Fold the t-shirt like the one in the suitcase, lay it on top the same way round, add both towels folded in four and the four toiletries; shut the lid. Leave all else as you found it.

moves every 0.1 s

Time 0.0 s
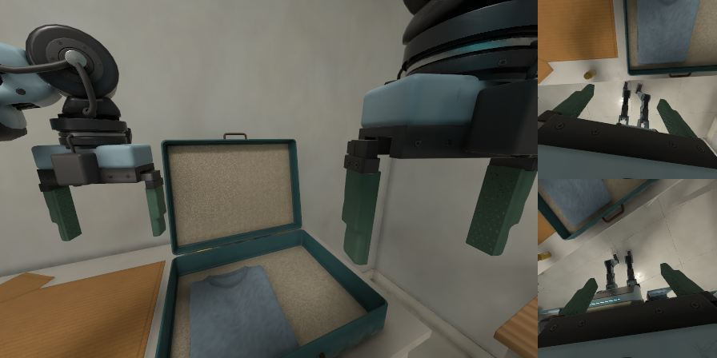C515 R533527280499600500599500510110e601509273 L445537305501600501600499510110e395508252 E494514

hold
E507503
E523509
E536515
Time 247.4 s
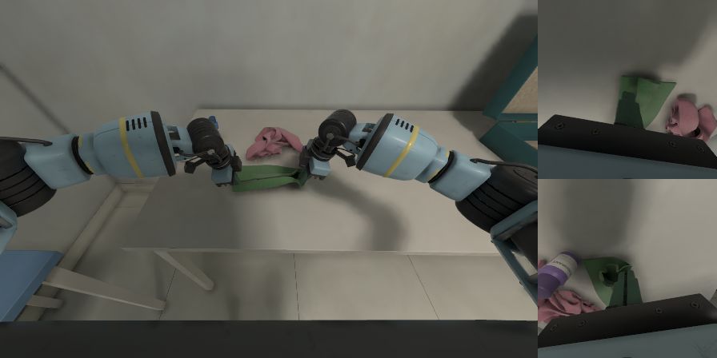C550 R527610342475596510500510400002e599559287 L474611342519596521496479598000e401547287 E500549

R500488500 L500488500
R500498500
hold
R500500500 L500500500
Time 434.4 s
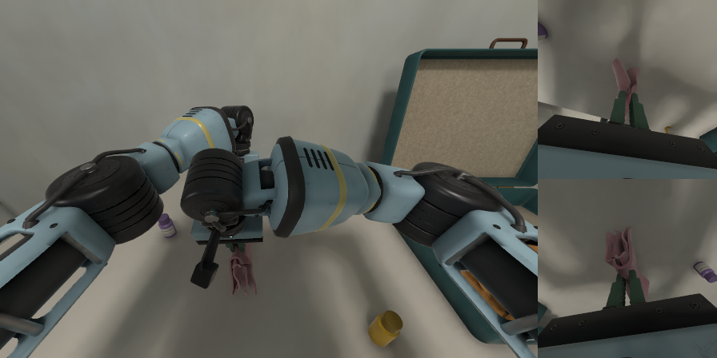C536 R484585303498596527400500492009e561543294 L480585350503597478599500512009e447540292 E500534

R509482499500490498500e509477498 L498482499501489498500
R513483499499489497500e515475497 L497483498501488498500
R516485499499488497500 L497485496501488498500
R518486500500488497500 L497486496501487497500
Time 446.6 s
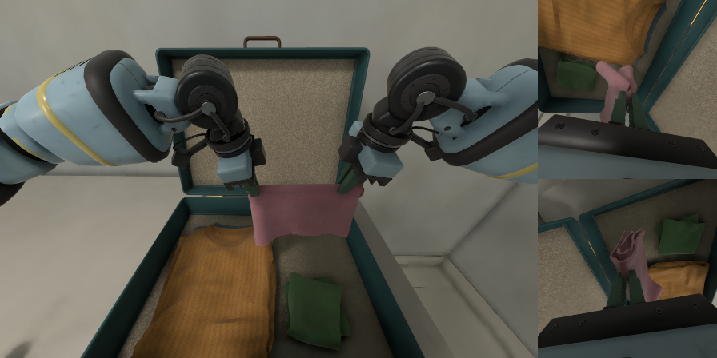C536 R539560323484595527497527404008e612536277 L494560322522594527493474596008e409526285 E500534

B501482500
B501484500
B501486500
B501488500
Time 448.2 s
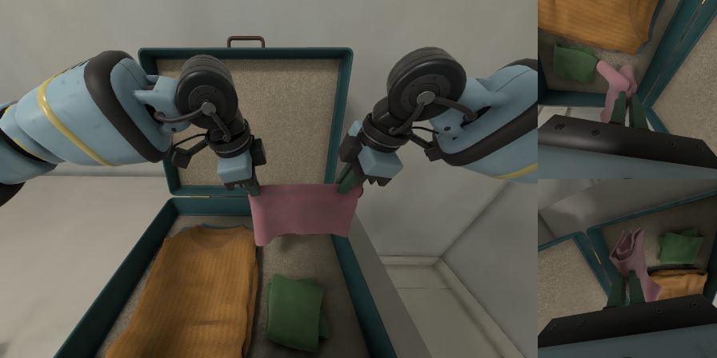C536 R539560323484595527497527404008e613536278 L494560322522594527494474596008e410526285 E500534

hold
hold
hold
hold
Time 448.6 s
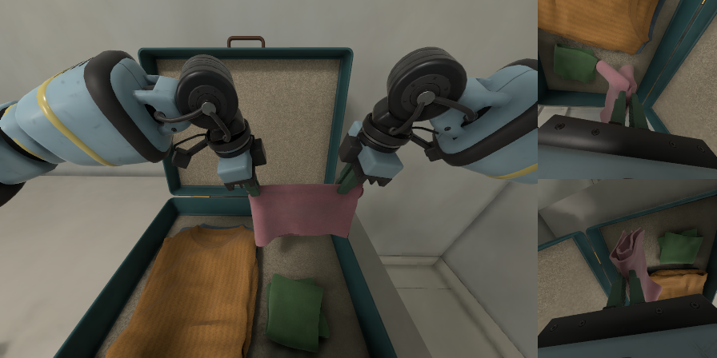C536 R539560323484595527497527404008e613536278 L494560322522594527494474596008e410526285 E500534

hold
hold
hold
hold
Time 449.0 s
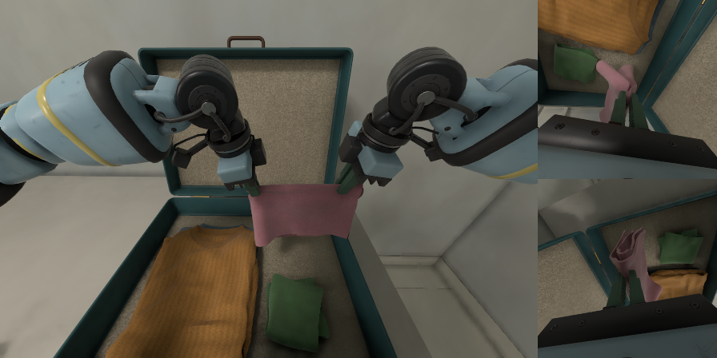C536 R539560323484595527497527404008e613536278 L494560322522594527494474596008e410526285 E500534

hold
hold
hold
R501501505 L500501504
R502503509 L501503509
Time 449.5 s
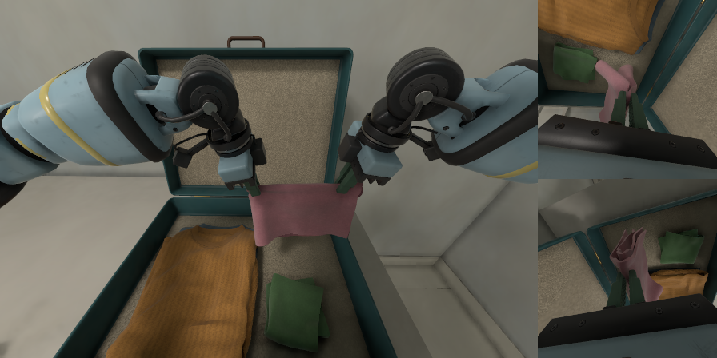C536 R539560324484595527497527404008e613536278 L494560323522594527494474596008e410526285 E500534

R502506514 L502506514
R501507517501501498500 L502507517
R501508519 L503508519501500499500
R501508518501500498500 L503508518
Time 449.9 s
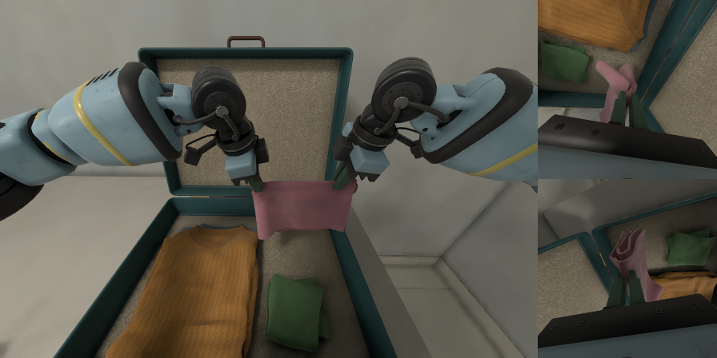C536 R539563331486595527496527404008e610537280 L495563330523593527494473596008e413529286 E500534

R501509517 L503509517
R500508516501500499500 L503509517
R500509517 L503509517501499499500
R501509516501500499500 L502509516
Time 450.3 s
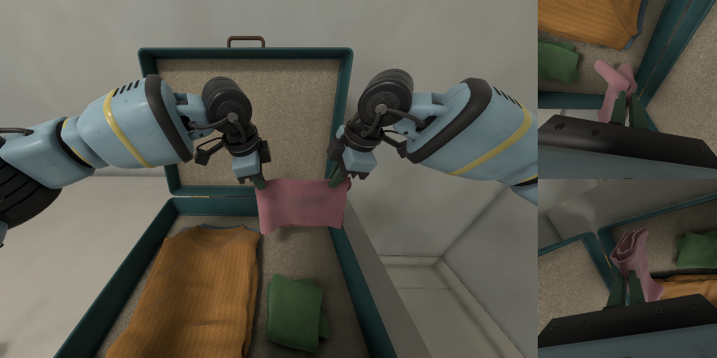C536 R539567338487595528497528404008e608539281 L496567338523593528493473596008e416531288 E500534

R501510515501500498500 L502510515501500499500
R500510515 L502510515
R500510515501500499500 L502510515
R500510515501500499500 L502510515
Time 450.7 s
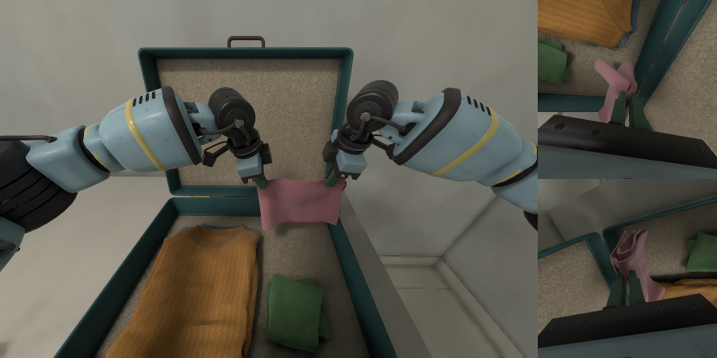C536 R539572344489595529497529404008e605541283 L497572344524593528493472596008e418534289 E500534

R500511514 L501511514501499499500
R500512513 L501512513
R500513513 L501513513
R500513513 L501513513
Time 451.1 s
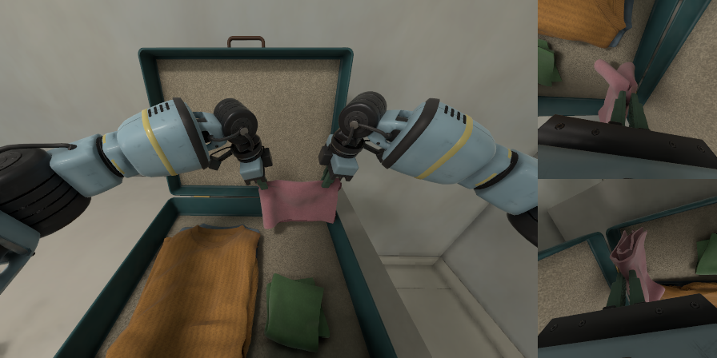C536 R539577350490595529497529404008e602543285 L498577350524593529493472596008e421537290 E500534

R500513513 L500514513500500500500
R500514512 L500514512
R500515512 L500515511
R500515511 L499514511
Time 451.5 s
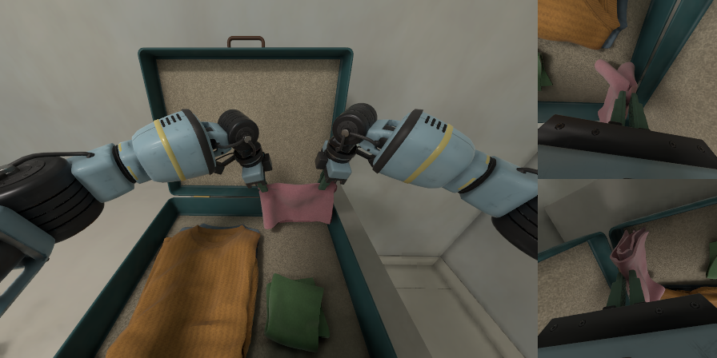C536 R539582355490595529497529404008e600546286 L498583354524593529493472596008e424541291 E500534

R500512508 L499512509
R500509506 L499509506
R500504503 L500505503
R500501501
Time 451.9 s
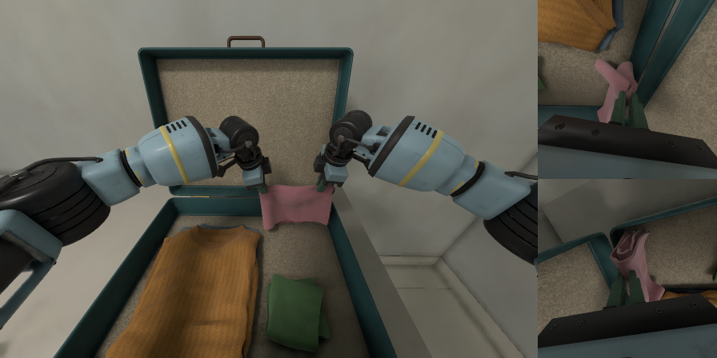C536 R539587358490595529497529404008e598547287 L497587357524593529493472596008e425543292 E500534

hold
hold
hold
hold
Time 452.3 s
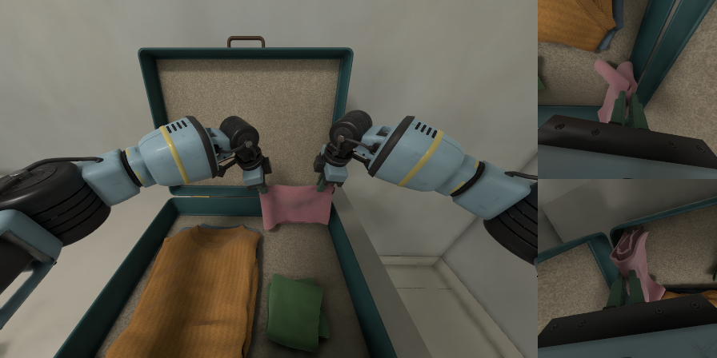C536 R539586358490595529497529404008e598547287 L497586357524593529493472596008e425543292 E500534

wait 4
R500503502 L498503502
R500506504 L497506504
R499511505 L496510505
R498512505 L497512504501499500500
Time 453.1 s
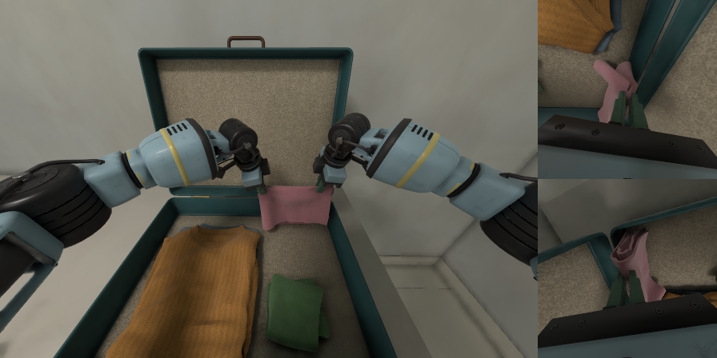C536 R539589359490595529497529404008e597548287 L496589359524593529493472596008e425544292 E500534

R499513503501500499500 L497513503
R500511501 L498511501
R500510497 L499509497
R501509493 L500509493
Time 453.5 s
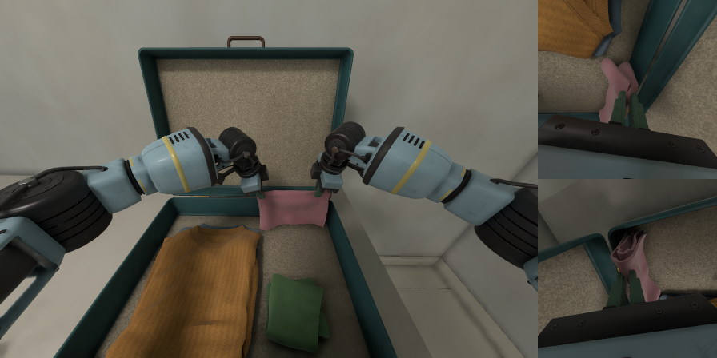C536 R539593360490595530497530405008e597551287 L495593359524592530493471595008e424547292 E500534

R501508490 L500508490
R500506488 L500507488
R500505487501500500500 L499505487501500500500
R500505487 L499505487
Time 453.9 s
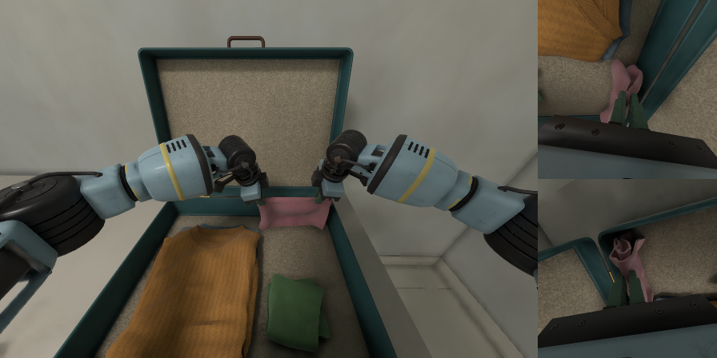C536 R539597355490595530497530405008e601553286 L495597355524592530493471595008e420548291 E500534

R500504488501500500500 L500504487501499500500
R500504488502500500500 L500504487502499500500e491498498
R500505488e509500495 L500504488e491498498
R500506488 L500504488501500499500e492500498
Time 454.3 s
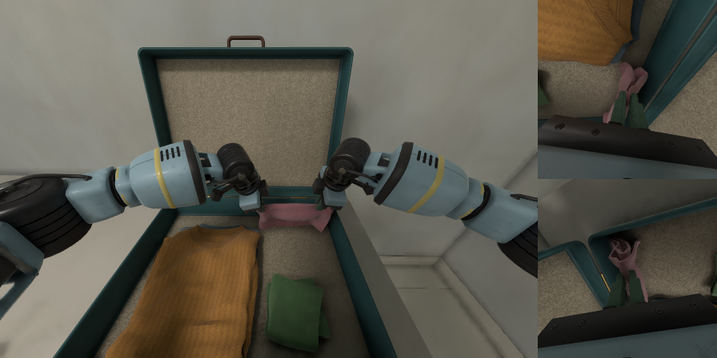C536 R539599349490594532497532405008e605554283 L495599349524592533492468595008e417548290 E500534

R500505489501500500500 L500506488501500500500
R500507489502500499500 L500507489501500500500
R500507489 L500507489501500500500
R500507489501500500500 L500507489
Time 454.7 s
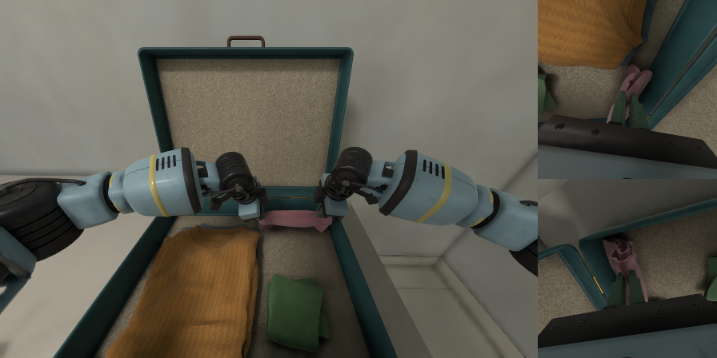C536 R539601344490594534497534406008e608555282 L495601344524591534492467594008e414549289 E500534

R500508490501500500500 L500508489501499500500
R500508490 L500508490
R500507492501500500500 L500507492501500500500
R500505494 L500505494
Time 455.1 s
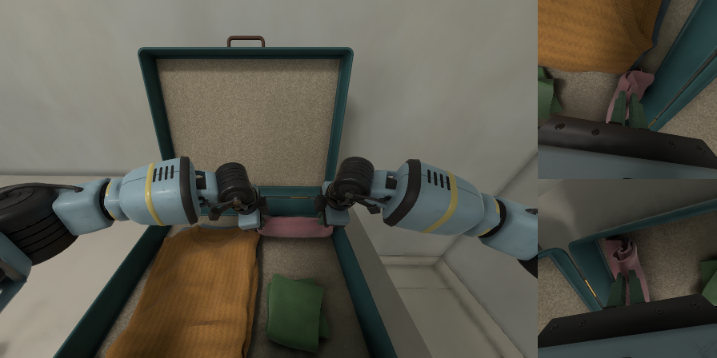C536 R539605340490593535497535406008e610556280 L495605340524591535492466594008e412550289 E500534

R500503497501500500500 L500503497501500500500
hold
hold
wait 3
R500501499 L500501499
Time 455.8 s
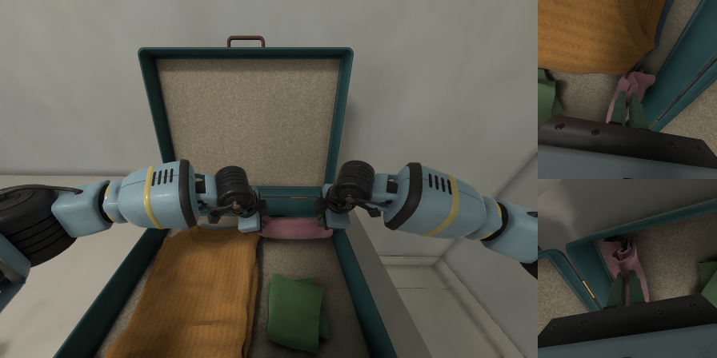C536 R539605339490593535496535406008e610557280 L495605339524590535492466594008e412551288 E500534

R500502497501500499500 L500502497
R500504496 L500503495501500500500
R500504496502500500500 L500503495
R500504496 L500504496501499499500
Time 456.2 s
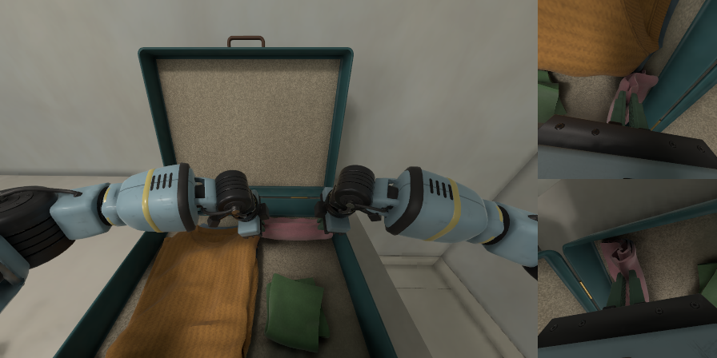C536 R539607337491593537496537407008e611558279 L496607337524590536492465593008e411551288 E500534

R500503495 L500503496
R499503495501500499500 L500503496501500500500
R499504496 L500503496
R499504496 L500504496501500500500
